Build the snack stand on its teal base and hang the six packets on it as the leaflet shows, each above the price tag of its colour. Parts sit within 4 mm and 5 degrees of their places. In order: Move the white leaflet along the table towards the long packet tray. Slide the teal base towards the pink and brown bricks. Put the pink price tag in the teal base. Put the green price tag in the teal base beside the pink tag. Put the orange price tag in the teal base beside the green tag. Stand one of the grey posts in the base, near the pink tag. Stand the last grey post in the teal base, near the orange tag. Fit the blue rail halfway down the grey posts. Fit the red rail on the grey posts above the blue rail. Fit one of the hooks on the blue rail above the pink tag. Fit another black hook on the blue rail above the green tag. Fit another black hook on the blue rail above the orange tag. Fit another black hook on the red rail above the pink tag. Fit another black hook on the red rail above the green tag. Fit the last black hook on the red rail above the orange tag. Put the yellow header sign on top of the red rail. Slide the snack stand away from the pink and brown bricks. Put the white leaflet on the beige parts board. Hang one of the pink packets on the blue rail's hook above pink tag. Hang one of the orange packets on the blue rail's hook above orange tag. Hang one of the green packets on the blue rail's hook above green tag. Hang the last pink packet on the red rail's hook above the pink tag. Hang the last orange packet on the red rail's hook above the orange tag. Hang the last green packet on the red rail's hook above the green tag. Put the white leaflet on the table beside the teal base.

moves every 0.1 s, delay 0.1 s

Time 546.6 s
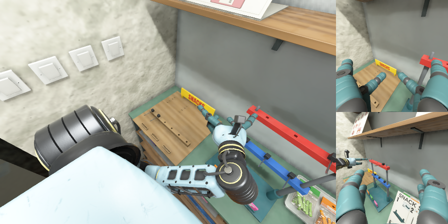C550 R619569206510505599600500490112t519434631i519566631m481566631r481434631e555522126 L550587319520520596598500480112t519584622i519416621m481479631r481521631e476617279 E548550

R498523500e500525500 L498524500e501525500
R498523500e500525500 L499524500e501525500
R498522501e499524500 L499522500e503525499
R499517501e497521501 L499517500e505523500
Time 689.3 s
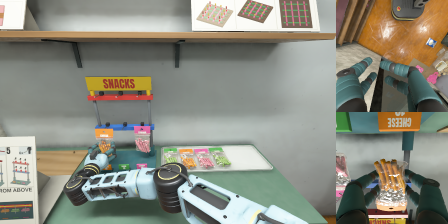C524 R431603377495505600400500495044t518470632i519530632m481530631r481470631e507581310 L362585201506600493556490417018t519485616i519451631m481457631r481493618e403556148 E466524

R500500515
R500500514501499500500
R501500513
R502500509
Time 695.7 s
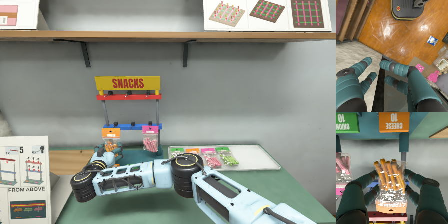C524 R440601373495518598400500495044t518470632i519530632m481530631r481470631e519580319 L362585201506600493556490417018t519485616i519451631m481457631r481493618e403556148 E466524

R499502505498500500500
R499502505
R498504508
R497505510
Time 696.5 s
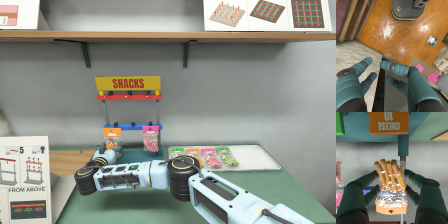C524 R438604379495519598400500495044t518470632i519530632m481530631r481470631e516580317 L362585201506600493556490417018t519485616i519451631m481457631r481493618e403556148 E466524

R501502514503500500500
R501501515
R500501515502500500500
R500500515
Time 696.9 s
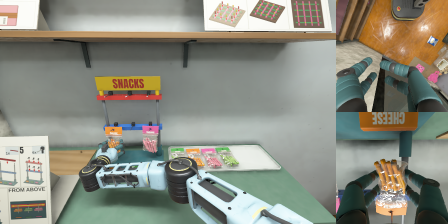C524 R438605385496516599400500495044t518470632i519530632m481530631r481470631e514581316 L362585201506600493556490417018t519485616i519451631m481457631r481493618e403556148 E466524

R501500515502499500500
R501500513
R502500508
hold
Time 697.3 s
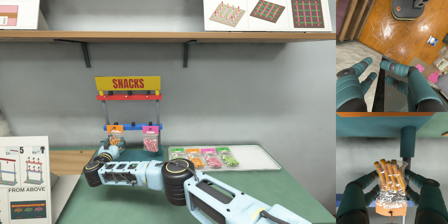C524 R437606390495514599400501495044t518470632i519530632m481530631r481470631e512581314 L362584201506600493556490417018t519485616i519451631m481457631r481493618e403556148 E466524

R502499501
hold
hold
hold
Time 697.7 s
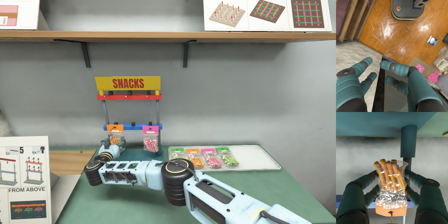C524 R437606391495514599400501495044t518470632i519530632m481530631r481470631e512581314 L362584201506600493556490417018t519485616i519451631m481457631r481493618e403556148 E466524

hold
hold
hold
hold
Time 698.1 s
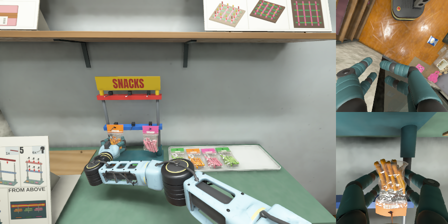C524 R437606391495514599400500495044t518470632i519530632m481530631r481470631e512581314 L362585201506600493556490417018t519485616i519451631m481457631r481493618e403556148 E466524

Rt500496500i500505500m500506500r500495500
Rt500485500i500514500m500514500r500486500
Rm500515500
Rt500490499m500515499
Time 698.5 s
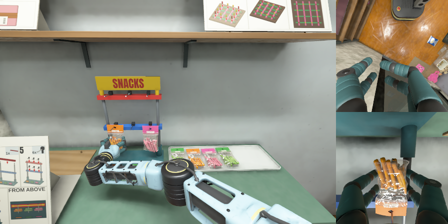C524 R437606391495514599400500495059t518462632i519537632m481537632r481463631e512581314 L362584201506600493556490417018t519485616i519451631m481457631r481493618e403556148 E466524

Ri500505499m500507499
Rm500502500
Rm500498500
hold
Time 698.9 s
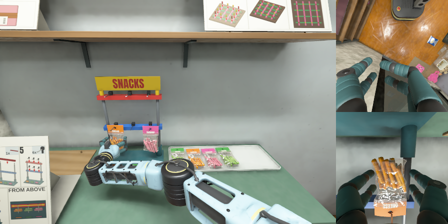C524 R437606391495514599400500495073t518456631i519544631m481546631r481456631e512581314 L362585201506600493556490417018t519485616i519451631m481457631r481493618e403556148 E466524

hold
hold
hold
hold
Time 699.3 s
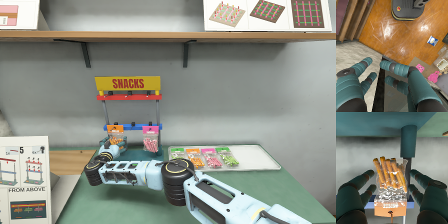C524 R437606391495514599400500495073t518456631i519544631m481545631r481456631e512581314 L362585201506600493556490417018t519485616i519451631m481457631r481493618e403556148 E466524

hold
hold
R502497488t500498500i500502500m500502500r500498500
R504496476t500494500i500506500m500506500r500494500
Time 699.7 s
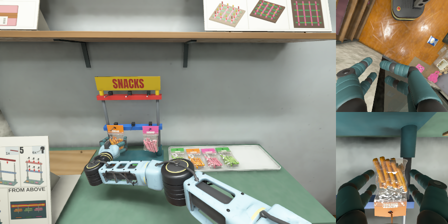C524 R437605391495514599400500495073t518456631i519544631m481545631r481456631e512581314 L362585201506600493556490417018t519485616i519451631m481457631r481493618e403556148 E466524

R516495469496501500500r500494500e524499515
R532496470492501500500e538497522
R552497482486501500500
R568499495481501499500
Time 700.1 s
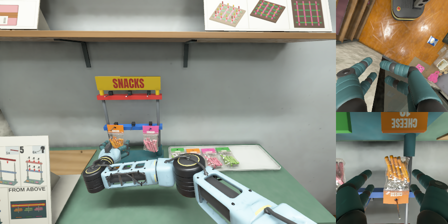C524 R444604380495520598400500495084t518450631i519550631m481550631r481451631e520580320 L362584201506600493556490417018t519485616i519451631m481457631r481493618e403556148 E466524

R576500504478501499500
R579500506477500499500
R578500507477501499500e573486505
R578500507477501498500
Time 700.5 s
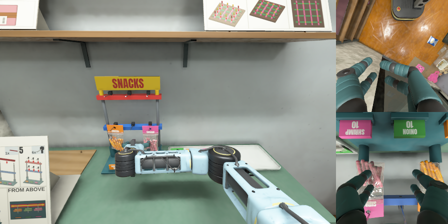C524 R470605381495546589400500494084t518450631i519550631m481550631r481450631e546578327 L362584201506600493556490417018t519485616i519451631m481457631r481493618e402556148 E466524

R578501507477501498500
R579501507476501499500
R579501507476501499500
R579501507476500499500
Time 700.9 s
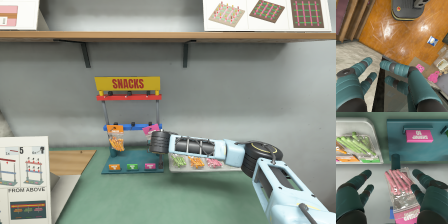C524 R498606383496569572400500495084t518450631i519550631m481551631r481450631e571573325 L361585201506600493556490417018t519485616i519451631m481457631r481493618e402556148 E466524

R578501506476500499500
R578501507476500499500
R578501507476500499500
R578502507476500499500
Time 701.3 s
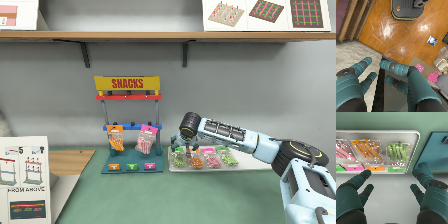C524 R525608386497587549400500494084t518450631i519550631m481550631r481450631e589567317 L361585201506600493556490417018t519485616i519451631m481457631r481493618e402556148 E466524

R578502507477501499500
R577502507477501499500
R577502507477500498500
R577502507477500498500
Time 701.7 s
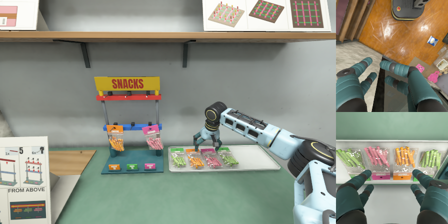C524 R553609388498597522400500494084t518450631i519550631m481550631r481450631e596563312 L361585201506600493556490417018t519485616i519451631m481457631r481493618e402556148 E466524

R575504507478500498500
R569508506480500498500
R550516503485500498500
R530521500491500498500
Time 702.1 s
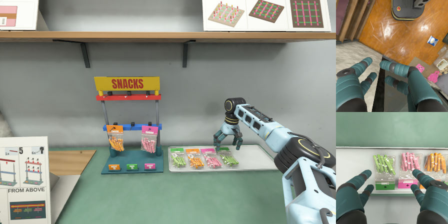C524 R580611391499600496400499494085t518450631i519550631m481550631r481450631e590564317 L361584201506600493556490417018t519485616i519451631m481457631r481493618e402556148 E466524

R513516499496501498500
R505508499
hold
hold
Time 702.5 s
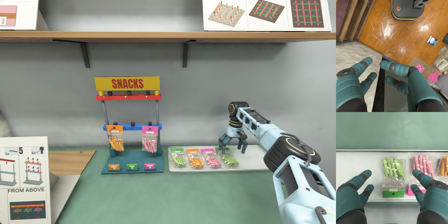C524 R585616391500599490400499495085t518450631i519550631m481550631r481450631e585566320 L361584201506600493556490417018t519485616i519451631m481457631r481493618e402556148 E466524

hold
hold
hold
hold
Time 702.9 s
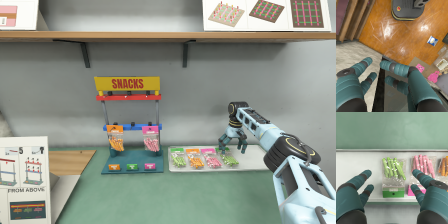C524 R585616391501599490400500495085t518450631i519550631m481550631r481450631e585566320 L361584201506600493556490417018t519485616i519451631m481457631r481493618e402556148 E466524

hold
R499499499
hold
R499500499
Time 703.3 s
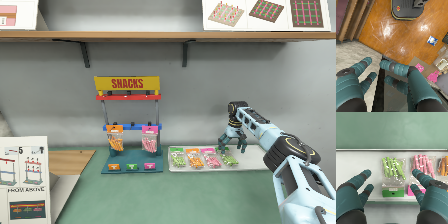C524 R585616391501599490400500495085t518450631i519550631m481550631r481450631e585566320 L361584201506600493556490417018t519485616i519451631m481457631r481493618e402556148 E466524

hold
hold
R500499499
hold
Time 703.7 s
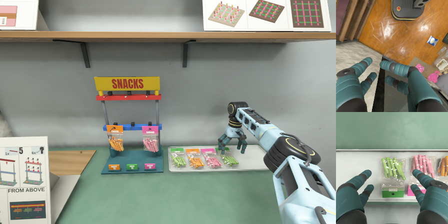C524 R584616391501599490400500495085t518450631i519550631m481550631r481450631e585566320 L361584201506600493556490417018t519485616i519451631m481457631r481493618e402556148 E466524

hold
hold
hold
R500511499
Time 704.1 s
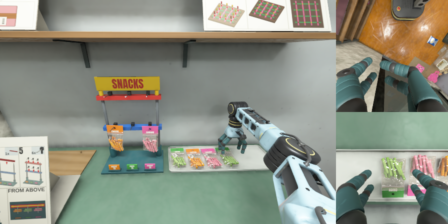C524 R584616391501599490400500495085t518450631i519550631m481550631r481450631e585566320 L361584201506600493556490417018t519485616i519451631m481457631r481493618e402556148 E466524

R500523500e498504501
R500529500500501500500
R500528500
R500524499
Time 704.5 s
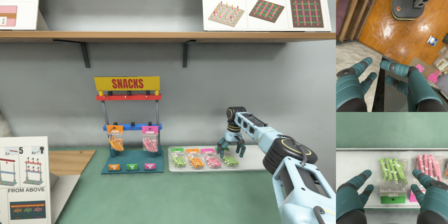C524 R584624391501599490400500495085t518450631i519550631m481550631r481450631e585567320 L361584201506600493556490417018t519485616i519451631m481457631r481493618e402556148 E466524

R500520499
R501512499
hold
R500501499
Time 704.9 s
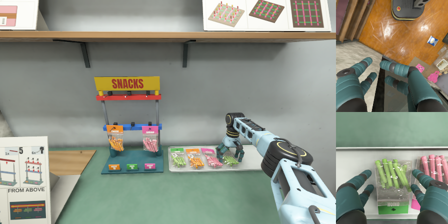C524 R584631391501599490400500495084t518450631i519550631m481551631r481450631e584569320 L361584201506600493556490417018t519485616i519451631m481457631r481493618e402556148 E466524

hold
hold
hold
hold
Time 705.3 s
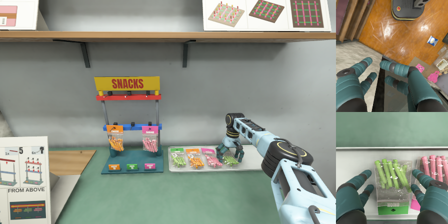C524 R584631391500599490400500495084t518450631i519550631m481550631r481450631e584570320 L361584201506600493556490417018t519485616i519451631m481457631r481493618e402556148 E466524

hold
hold
hold
hold
hold
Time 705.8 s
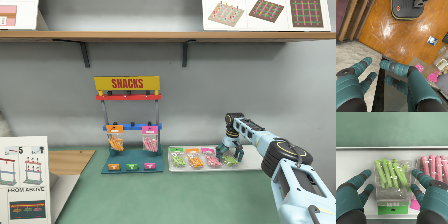C524 R584631391500599490400500495084t518450631i519550631m481551631r481450631e584570320 L361584201506600493556490417018t519485616i519451631m481457631r481493618e402556148 E466524

hold
hold
Rt500512500i500490500m500491500r500510500
Rt500522501i500483501m500483501r500517501
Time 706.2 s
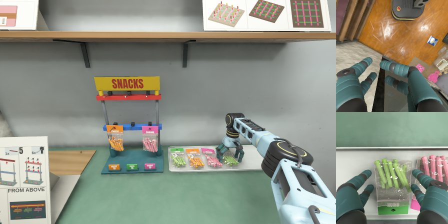C524 R584631391500599490400500495084t518450631i519550631m481551631r481450631e584570320 L361584201506600493556490417018t519485616i519451631m481457631r481493618e402556148 E466524

Rt500520500i500483500r500517500
Ri500485500m500484500r500515500
Ri500489499m500487499r500510499
Rm500490499
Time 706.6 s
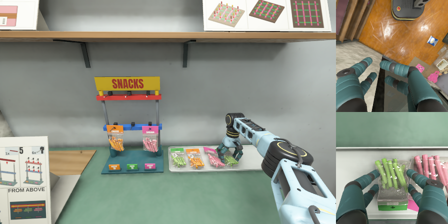C524 R584631391500600490400500495052t518469631i519537631m481538632r481465632e584570320 L361585201506600493556490417018t519485616i519451631m481457631r481493618e402556148 E466524

hold
Ri500495500
hold
hold
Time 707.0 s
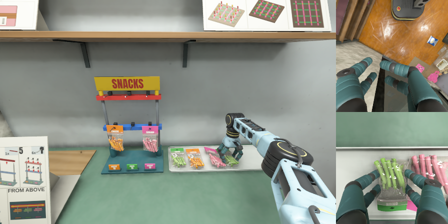C524 R584631391500599490400500495046t518470631i519532631m481531631r481469631e584570320 L361584201506600493556490417018t519485616i519451631m481457631r481493618e402556148 E466524

hold
hold
hold
hold
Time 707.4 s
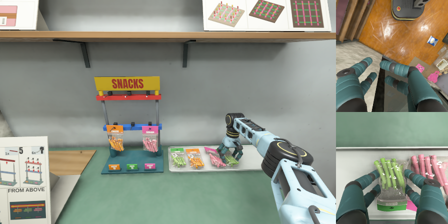C524 R584631391501599490400500495046t518470631i519532631m481531631r481470631e584570320 L361584201506600493556490417018t519485616i519451631m481457631r481493618e402556148 E466524

hold
hold
hold
hold
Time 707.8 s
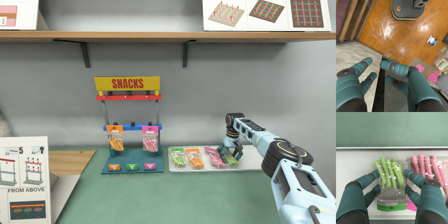C524 R584631391501599490400500495045t518470631i519531631m481530631r481470631e584570320 L361584201506600493556490417018t519485616i519451631m481457631r481493618e402556148 E466524

hold
hold
hold
R501488499
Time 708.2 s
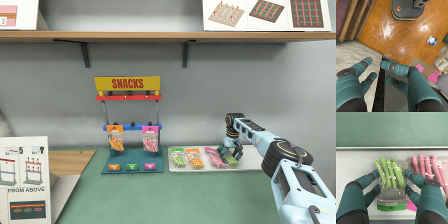C524 R584631391501599490400500495045t518470631i519531631m481530631r481470631e584570320 L361584201506600493556490417018t519485616i519451631m481457631r481493618e402556148 E466524

R501476499
R500465499
R497460498501500500500
R489456495505500500500
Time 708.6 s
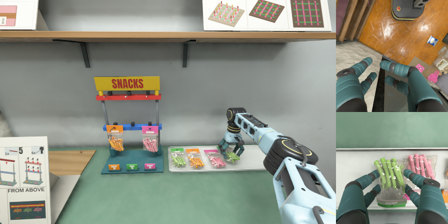C524 R584622391501600490400500496045t518470631i519531631m481530631r481470631e585567320 L361584201506600493556490417018t519485616i519451631m481457631r481493618e402556148 E466524

R480454491509500500500
R467454486515500501500
R455456481520500502500
R447458478523500502500
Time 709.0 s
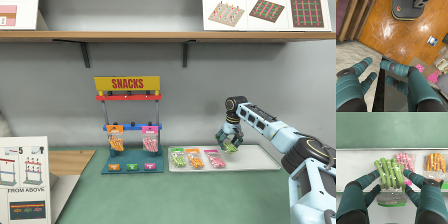C524 R575606388501600504400501496045t518470631i519531631m481530631r481470631e593563314 L361584201506600493556490417018t519485616i519451631m481457631r481493618e402556148 E466524

R444461477525500502500
R441467477526499502500
R438473476527499502500
R436484476528499503500
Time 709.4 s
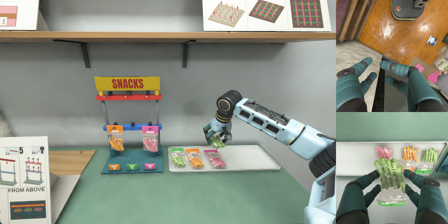C524 R555592381500593536400502496044t518470631i519530631m481530631r481470631e603559305 L361584201506600493556490417018t519485616i519451631m481457631r481493618e402556148 E466524

R435494476529499503500
R435507476529499502500
R435516476529499502500
R435522477528499503500e472520530
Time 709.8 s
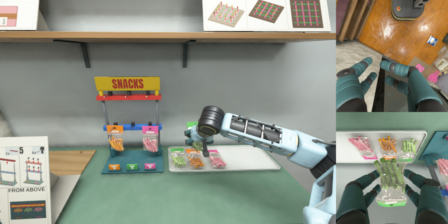C524 R532590374499574567400502496044t518470631i519530631m481530631r481470631e603559305 L361584201506600493556490417018t519485616i519451631m481457631r481493618e402556149 E466524

R435523477527499503500
R433519480525498502500
R432514482523499502500
R431508486520499502500
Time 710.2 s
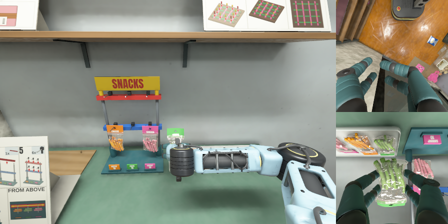C524 R508598367497549587400501496044t518470631i519530631m481530631r481470631e589568317 L361584201506600493556490417018t519485616i519451631m481457631r481493618e402556148 E466524

R431503489517500501500
R431500492515500501500e425521515
R432498494513500501500e427512509
R438498497510499500500e435509502
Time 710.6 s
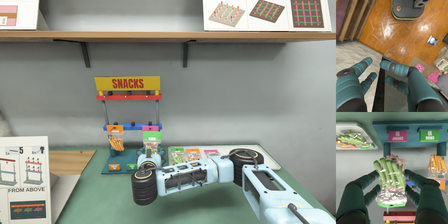C524 R483599363496529595400500496044t518470631i519530631m481530631r481470631e563580326 L361585201506600493556490417018t519485616i519451631m481457631r481493618e402556148 E466524

R446499501507499500500e446506498
R459499506504499500500
R470500508
R484500507501499500500
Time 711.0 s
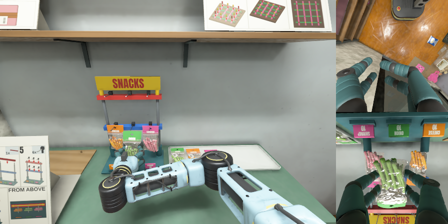C524 R464598363496521598400500496044t518470631i519530631m481530631r481470631e542582326 L362584201506600493556490417018t519485616i519451631m481457631r481493618e403556148 E466524

R494500504
hold
hold
hold
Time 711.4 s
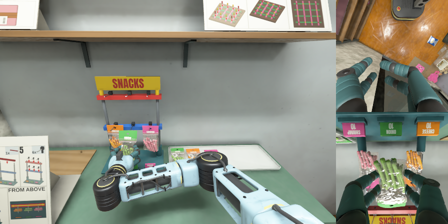C524 R460598364495520598400500495044t518470631i519530631m481530631r481470631e538583325 L362584201506600493556490417018t519485616i519451631m481457631r481493618e402556148 E466524

hold
hold
hold
hold
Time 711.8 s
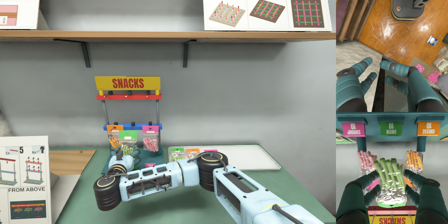C524 R460598364495520598400500495044t518470631i519530631m481530631r481470631e538582325 L362584201506600493556490417018t519485616i519451631m481457631r481493618e402556148 E466524

R503499501
hold
hold
hold
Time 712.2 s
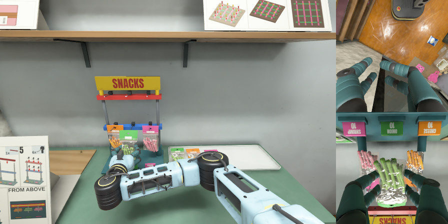C524 R461598365495520598400500495044t518470631i519530631m481530631r481470631e538582325 L362584201506600493556490417018t519485616i519451631m481457631r481493618e402556148 E466524

R501501506
R501502513
R502503517
R502503516
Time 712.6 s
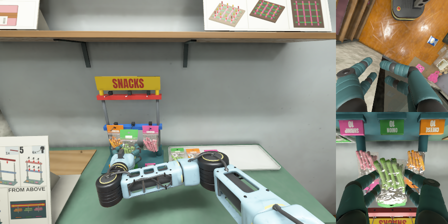C524 R461599368495520598400500495044t518470631i519530631m481530631r481470631e539582325 L362584201506600493556490417018t519485616i519451631m481457631r481493618e402556148 E466524

R502502512
R501501508
R500502506
R499503506
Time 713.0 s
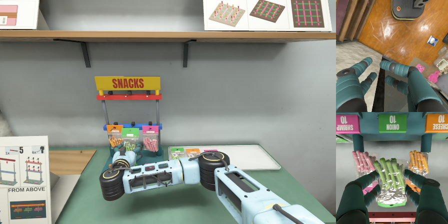C524 R460600372495520598400500495044t518470631i519530631m481530631r481470631e539582325 L362584201506600493556490417018t519485616i519451631m481457631r481493618e402556148 E466524

R498505508
R499506510
R499506511501500500500
R501506512502500500500
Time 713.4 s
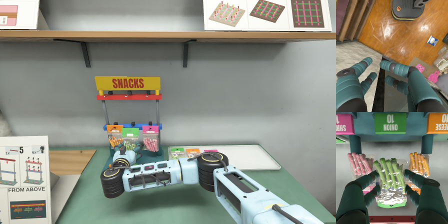C524 R459602375495520598400500495044t518470631i519530631m481530631r481470631e538583325 L362584201506600493556490417018t519485616i519451631m481457631r481493618e402556148 E466524

R501505513503500500500
R502504514503500500500
R501502514
R501501515502500501500
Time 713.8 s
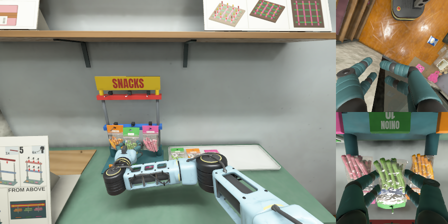C524 R459604380496517598400500496044t518470631i519530631m481530631r481470631e538583325 L362584201506600493556490417018t519485616i519451631m481457631r481493618e402556148 E466524

R501501515
R501501515502500500500
R501501514
R500500513
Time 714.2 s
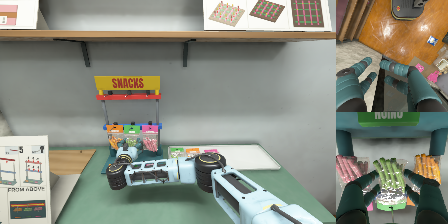C524 R459604386496515599400500496044t518470631i519530631m481530631r481470631e537583325 L362584201506600493556490417018t519485616i519451631m481457631r481493618e402556148 E466524

hold
hold
R502499500
hold
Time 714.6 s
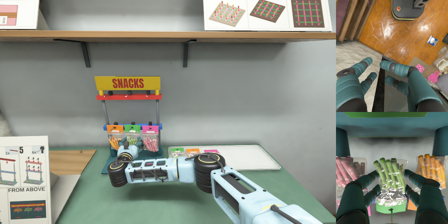C524 R459604389496515599400500496044t518470631i519530631m481530631r481470631e536583324 L362584201506600493556490417018t519485616i519451631m481457631r481493618e403556148 E466524

hold
R501500500
hold
hold
